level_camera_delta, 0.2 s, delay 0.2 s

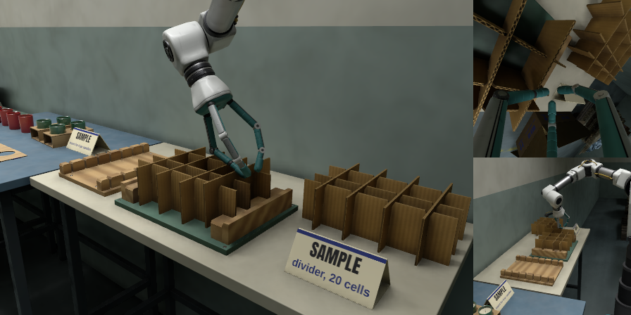R 26 257 725, 46 80 -38, 62 -60 -51, 20, tips 0 -13 198, 16 9 199, -16 9 200. Camera 380, 0 30 95, 100 -1 0

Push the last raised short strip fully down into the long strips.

R500517500500500500506t500491503i500499500m500500500
